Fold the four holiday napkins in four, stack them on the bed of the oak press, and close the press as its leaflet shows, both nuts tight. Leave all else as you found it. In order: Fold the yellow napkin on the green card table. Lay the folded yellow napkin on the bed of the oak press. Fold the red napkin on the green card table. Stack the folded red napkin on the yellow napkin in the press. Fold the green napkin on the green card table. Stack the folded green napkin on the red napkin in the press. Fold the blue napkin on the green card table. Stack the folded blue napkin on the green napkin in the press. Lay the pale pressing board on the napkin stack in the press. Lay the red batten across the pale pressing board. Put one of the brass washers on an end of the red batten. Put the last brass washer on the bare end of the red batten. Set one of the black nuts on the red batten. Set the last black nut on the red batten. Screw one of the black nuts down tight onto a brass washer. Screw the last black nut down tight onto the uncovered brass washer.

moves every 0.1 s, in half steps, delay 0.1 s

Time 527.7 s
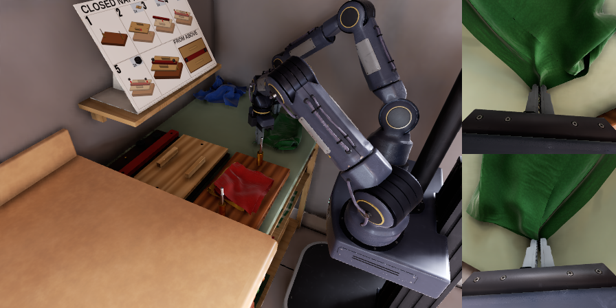C537 R550672547499600503406500466005e598562508 L528672490499600500540500408002e537578421

hold
hold
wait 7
R509486495503504498500e499492486 L503486500500498500500
R515470493505508496500e506482478 L502470503500494500500
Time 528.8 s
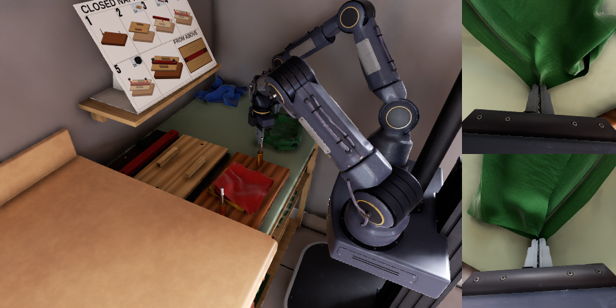C537 R550672547499600503406500466001e598562508 L528672490499600500540500408002e537578421

R518458491505512496500e514476476 L505458506502494499500
R519458493505512496500e517478479 L505456506500494500500
R519460493505512496500e517480479 L503460508500494500500
R519456493503512498500e520480480 L504458505500494500500
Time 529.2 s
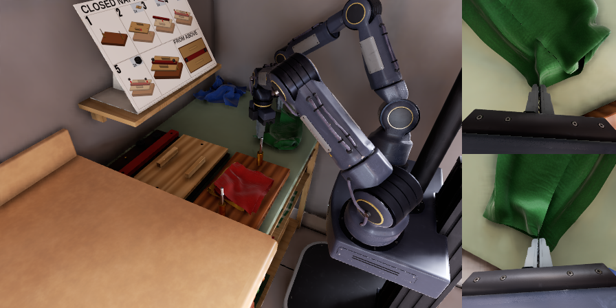C537 R554665546502600506404503473001e601558504 L528665492500600500544500410002e538575420

R521440488503514500500 L515442496501490502500
R528424484502518503500 L527424489501484502500
R531418481502520503500 L531416484502482503500
R529418482501520504500 L531418484502484503500
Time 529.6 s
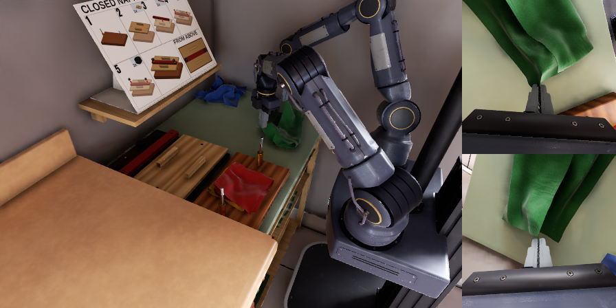C537 R558653544502600508401503484001e609552498 L531653492499600501551501414002e542570417

R529416482501520504500 L531416484501484502500
R529418482501520504500 L531420484501484502500
R529418482502520503500 L529418485502482503500
R529418482502520503500 L532418483502482503500
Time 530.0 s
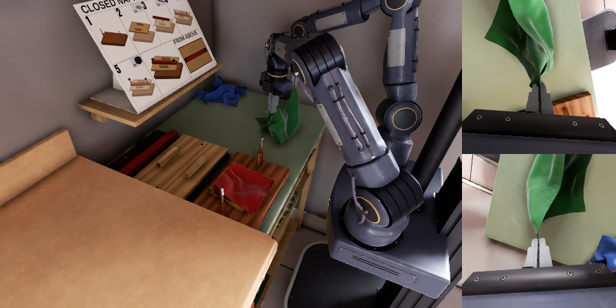C537 R564635541500600509400500498001e624546494 L537635489497600502561504421002e548561411

R537426479501516502500 L537426479501486502500
R544434476500512503500 L544434476500488500500
R548440473498510501500 L548440473500490500500
R550440474500510500500 L550440474500490500500
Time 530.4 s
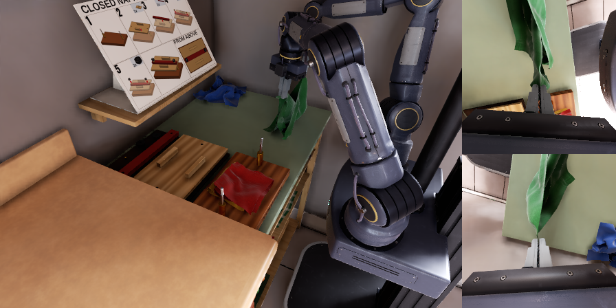C537 R572620537498600510401497510001e638545491 L545620485495600503569505428002e554555406

R548440473500510500500 L549442475499490498500
R548440473500510500500 L546442475499490498500
R549440475500510500500 L548440473502490499500
R549444475500510500500 L549442472502490499500
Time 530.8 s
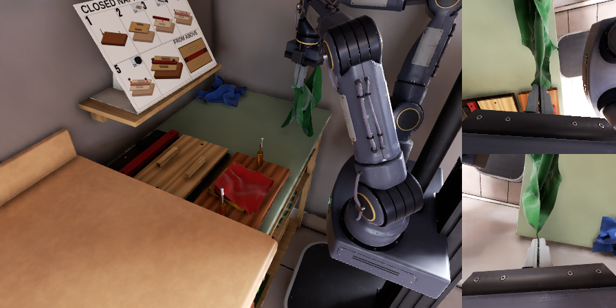C537 R582607532498600510402497518001e653547490 L555607480495600502574505433002e560550401

R554452471500510500500 L555452470500490500500
R560464469500508500500 L561464468500492500500
R566470467500506500500e564528504 L563470467500494500500
R560472469500506500500e556528504 L558472468500494500500
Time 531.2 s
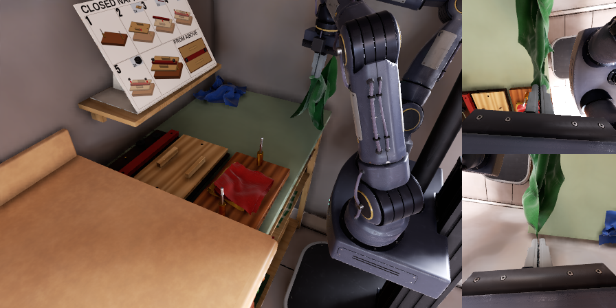C537 R594597527499599510403496524001e666551490 L567597474495600502578505438002e565547395

R537484479 L537482479
R514494489499502498500 L514494489
R500498497
hold
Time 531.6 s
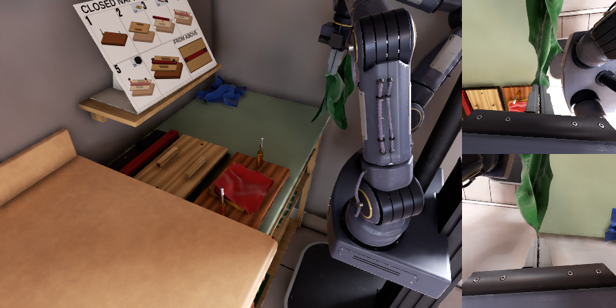C537 R602594523499599510404496527001e674555490 L575593470495600502580505440002e568545392

hold
hold
hold
hold
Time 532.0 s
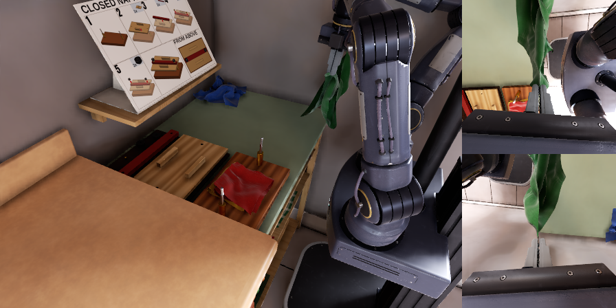C537 R602594523499600510404497527001e673555490 L575594470495600502580505440002e568545392

hold
hold
hold
hold
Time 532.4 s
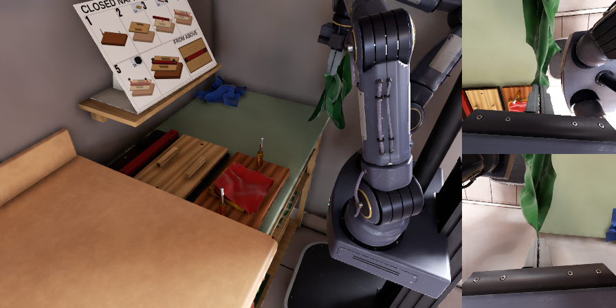C537 R602594523499600510404497527001e673555490 L575594470495600502580505440002e568545392

hold
hold
hold
hold
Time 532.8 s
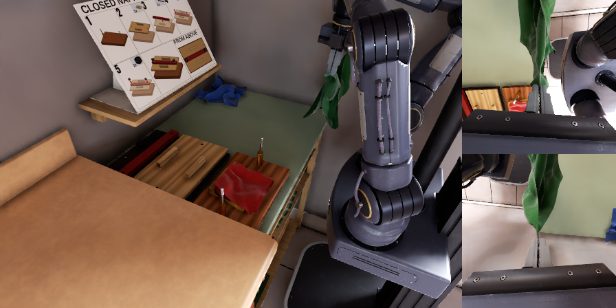C537 R602594523499600510404497527001e673555490 L575594470495600502580505440002e568545392

hold
hold
hold
hold
